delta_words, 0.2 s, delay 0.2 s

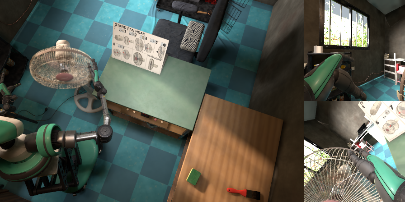R -501 1377 642, -92 0 40, 40 2 92, 47, tips 69 88 86, 34 145 95, 6 155 101, -23 149 92, -49 124 82. L -1012 1352 558, 8 48 87, 66 63 -41, 96, tips 15 12 123, 21 -106 124, 4 -106 125, -13 -107 122, -28 -104 102. Base. Camera 2259, 0 96 28, 100 0 0

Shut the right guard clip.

R right 19 up 4 near 35 tipaway 0 open 1t499500500i500501499m500503496r500499502l500500500 L right 0t500500500i500500500m500500500l499500500 B500500500
